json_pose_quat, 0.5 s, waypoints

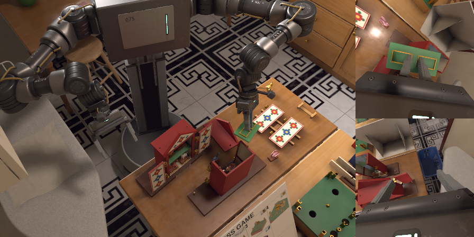R 542 -205 341, 67 24 -71, 34 -94 0, 110. L 541 294 264, 50 -4 -87, 61 -70 38, 19. Base. Camera 1151 -151 1314, -56 15 -82, 27 96 -1
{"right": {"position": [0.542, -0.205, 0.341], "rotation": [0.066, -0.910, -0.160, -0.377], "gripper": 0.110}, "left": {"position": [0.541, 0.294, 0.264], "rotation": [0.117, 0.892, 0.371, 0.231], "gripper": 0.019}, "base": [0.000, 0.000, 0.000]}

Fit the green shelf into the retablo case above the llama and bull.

{"right": {"rotation": [0.066, -0.910, -0.160, -0.378]}, "left": {"position": [0.588, 0.198, 0.268], "rotation": [0.182, 0.922, 0.236, 0.245], "gripper": 0.012}, "base": [0.000, 0.000, 0.001]}
